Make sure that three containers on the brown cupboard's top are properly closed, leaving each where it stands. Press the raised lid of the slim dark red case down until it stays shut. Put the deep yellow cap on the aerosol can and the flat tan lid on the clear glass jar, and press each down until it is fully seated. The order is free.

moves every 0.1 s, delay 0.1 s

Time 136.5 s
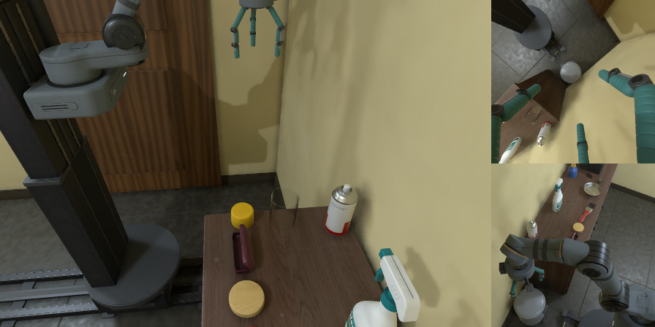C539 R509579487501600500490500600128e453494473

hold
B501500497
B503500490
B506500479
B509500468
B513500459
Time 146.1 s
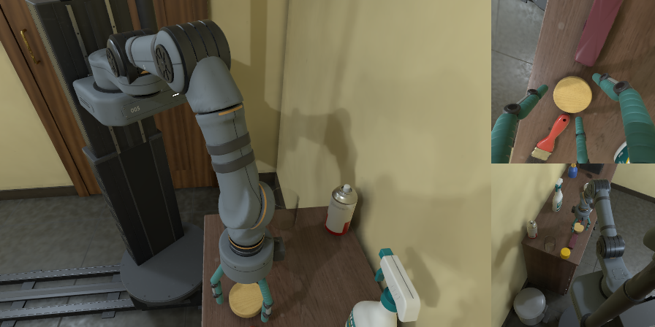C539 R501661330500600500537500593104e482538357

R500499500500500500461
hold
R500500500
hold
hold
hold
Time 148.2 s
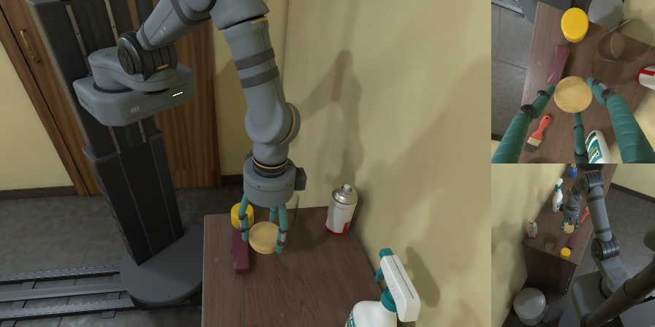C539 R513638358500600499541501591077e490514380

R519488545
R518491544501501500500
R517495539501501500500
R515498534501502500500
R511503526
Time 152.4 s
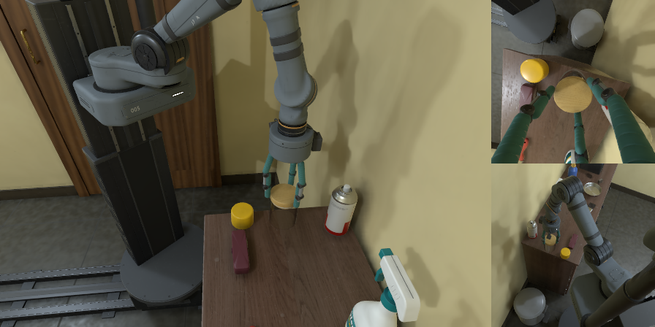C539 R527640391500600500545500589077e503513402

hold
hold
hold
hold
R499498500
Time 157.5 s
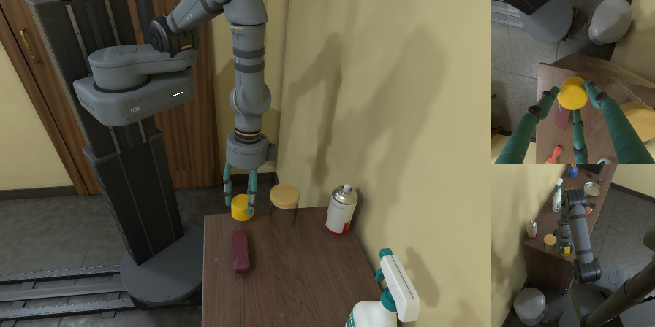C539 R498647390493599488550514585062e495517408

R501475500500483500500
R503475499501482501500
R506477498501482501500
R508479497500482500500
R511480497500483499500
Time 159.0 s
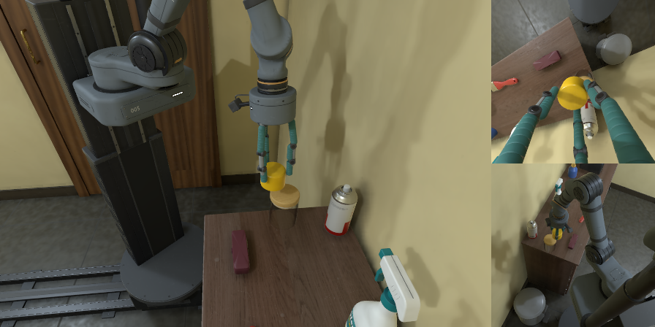C539 R519617388505599487460514590062e484495410

R524492498500482500500
R524493497501482499500
R525493497501482499500
R525494497500482499500
R525494497500482499500
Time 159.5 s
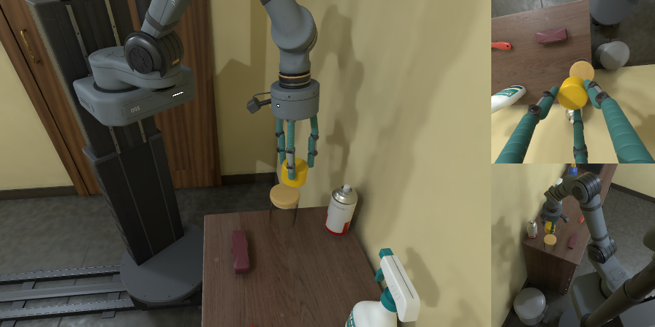C539 R532612386509599490432513572062e486497408

R525495497500483500500
R525496497500483500500
R525498498500482499500
R525499498500482499500
R525499497500482499500
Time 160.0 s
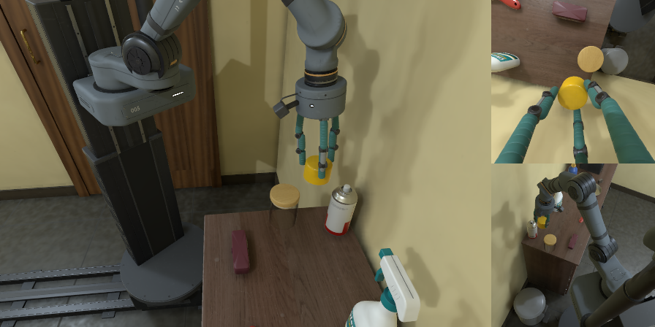C539 R545610385512599494412513546062e492502405

R526500497500482499500
R525502497500483499500
R524504498500483499500
R521505498500484499500
R518507498500485499500
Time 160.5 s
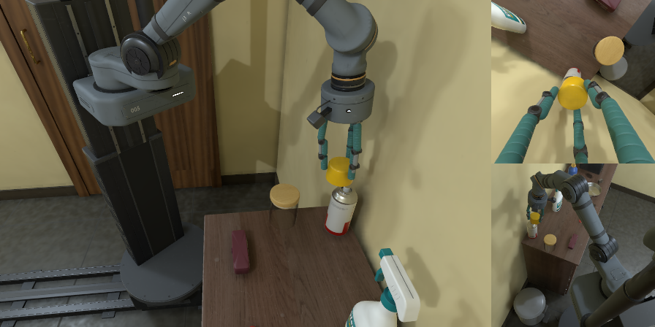C539 R558610384513599498402514516062e499510402

R513508498499488499500
R508508499499493499500
R504506500500497500500
R502504500
R500503500
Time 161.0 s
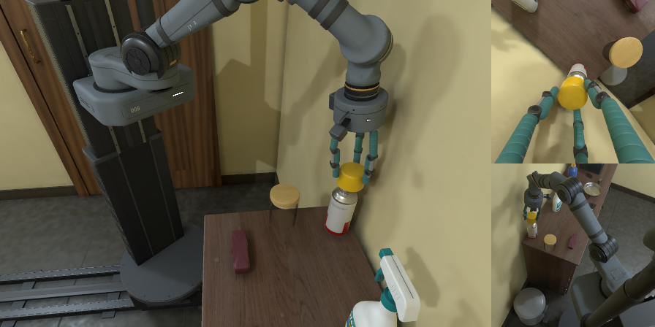C539 R564614383514599500401514498062e504516400

hold
R500500500
hold
hold
R499504500
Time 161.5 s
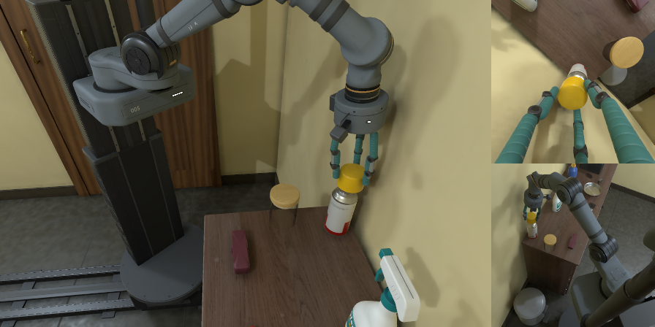C539 R565615383514599500401514498062e504517400

R498509500
R498513501
R499514501
R500513500
R500512500
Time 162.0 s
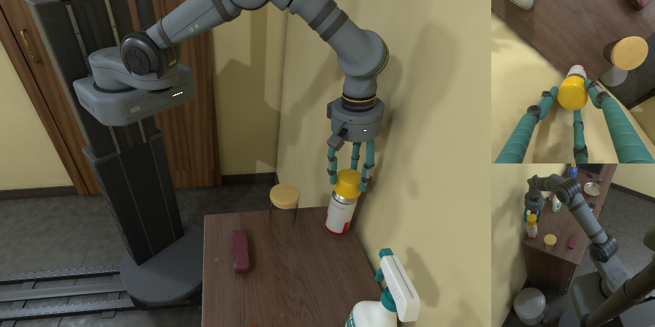C539 R564620383514599500401514498064e505518400

R499512500
R500513500500500499490
R500513500
R500514499
R500515499
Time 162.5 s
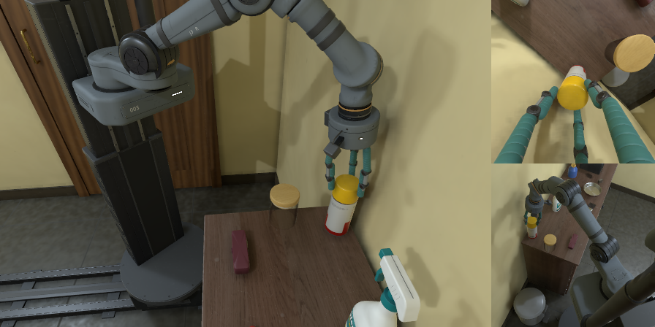C539 R564625384515599500401515498064e506521399

hold
R500512498
R500508498
R500505498
R500502498
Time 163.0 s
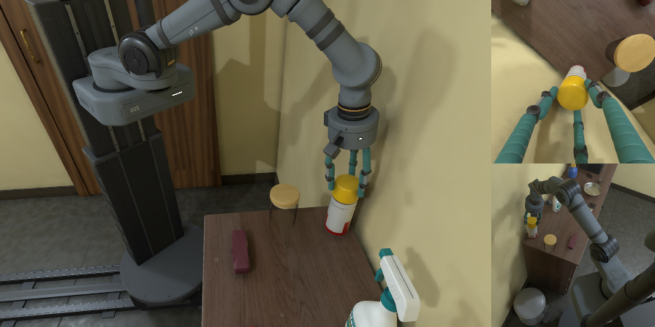C539 R564625384515599500401515498064e506521399

hold
hold
hold
R500500500500500500500
hold
hold
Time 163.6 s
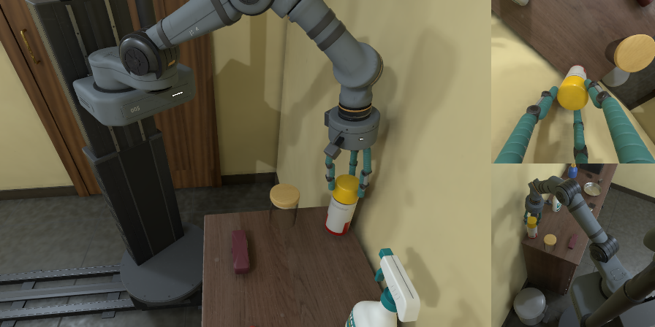C539 R564625383515599501401515498064e506520399

hold
R500500500500500500516
hold
hold
hold
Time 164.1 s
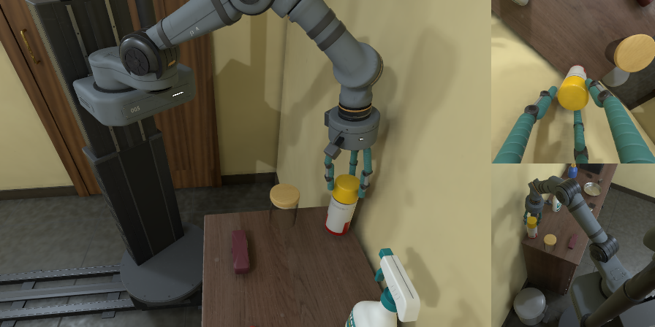C539 R564625383515599501401515498072e506520399

hold
hold
R500498500
R498490499499500501500
R495479500
R489467502
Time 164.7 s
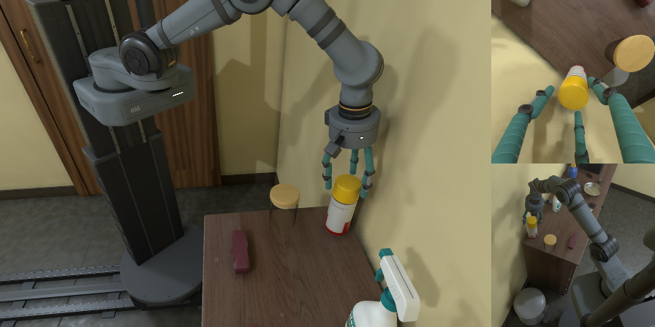C539 R564623383515599500401515498081e505519399

R483462504
R477466506
R474476508
R479488508
R487496506
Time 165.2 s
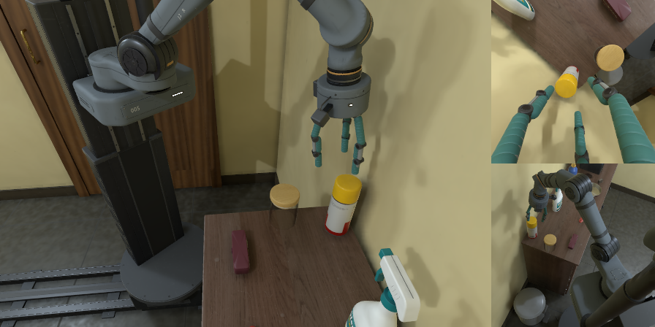C539 R554606386515599500401515498081e494505402

R494500502
hold
R499501500
hold
hold
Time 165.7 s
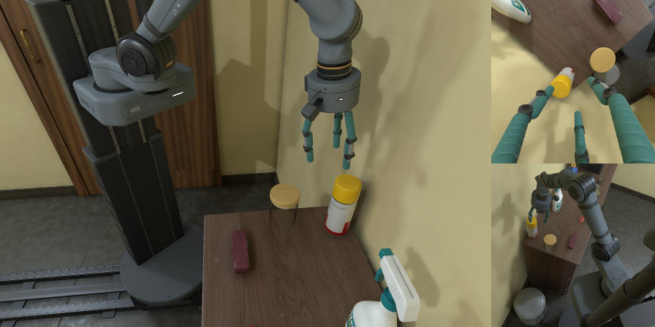C539 R551605387514599500401514498081e491503403

hold
hold
hold
hold
hold
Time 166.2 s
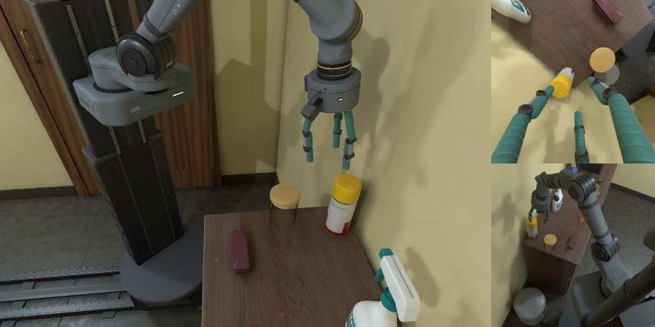C539 R551605387514599500401514498081e491503403

hold
hold
hold
hold
hold
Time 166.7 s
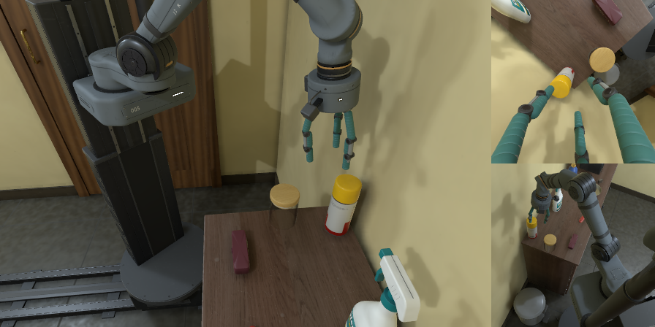C539 R551605387514599500401514498081e491503403

done
